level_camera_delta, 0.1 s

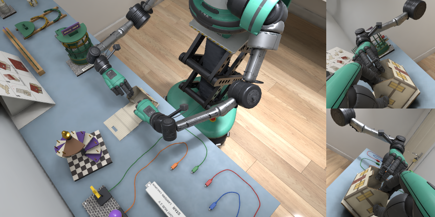R -195 843 556, 37 89 -27, 55 -44 -70, 2, tips 15 37 124, 22 55 125, 6 55 125, -10 43 56, -22 41 51. L -119 842 474, -23 89 39, 63 44 -64, 3, tips 16 -37 124, 22 -55 126, 7 -54 125, -10 -43 56, -22 -42 51. Base. Camera 910, -5 87 49, 100 5 0

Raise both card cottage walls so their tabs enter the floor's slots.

R498480497502503501505t500496500i500505500m500505500r500500501l501499501 L498482498502497499504t500503500i500496500m500495500r500501500l501500500 B500500500
